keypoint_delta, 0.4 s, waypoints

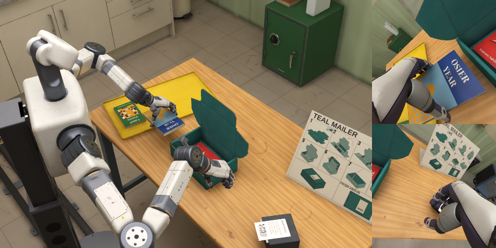R 31 1269 1060, 0 100 0, 93 0 36, 30, tips 16 24 125, 21 69 125, 4 69 125, -12 70 121, -27 72 109. L -188 1385 1536, 0 100 0, -82 0 -57, 96, tips 15 14 122, 21 -109 123, 4 -108 124, -12 -108 121, -28 -102 104. Base. Camera 1500, -4 68 73, 100 6 0

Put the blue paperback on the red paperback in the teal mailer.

R500500499504501503495501500t500500500i500501500m500500500 L567499420505501500493501500t500481504i499511503m500504501r500504501l500500500 B500500500
